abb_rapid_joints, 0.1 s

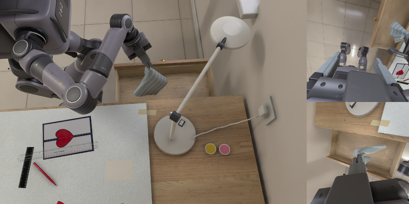R joints 102 49 -86 112 -105 100 -50, 476 -262 276, 39 -24 -89, -88 -39 -28, 3. L joints 141 -3 -110 57 144 -103 57, 403 -7 464, 0 0 -100, 0 -100 0, 94. Torso joints 204. Camera 472 -807 1186, 2 38 -92, 100 -6 -1
T_ROB_R: MoveAbsJ [102.1,48.6,-86.3,112.2,-105.1,100.5,-50.4], vmax, fine, tool0;
T_ROB_R: g_MoveTo 2.5;
T_ROB_L: MoveAbsJ [141.1,-2.6,-109.5,57.2,143.6,-102.6,56.7], vmax, fine, tool0;
T_ROB_L: g_MoveTo 94.0;
Set_torso [203.9];

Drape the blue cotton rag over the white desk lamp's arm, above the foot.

T_ROB_R: MoveAbsJ [106.9,52.7,-83.2,113.1,-104.9,102.1,-56.5], vmax, fine, tool0;
T_ROB_R: g_MoveTo 0.0;
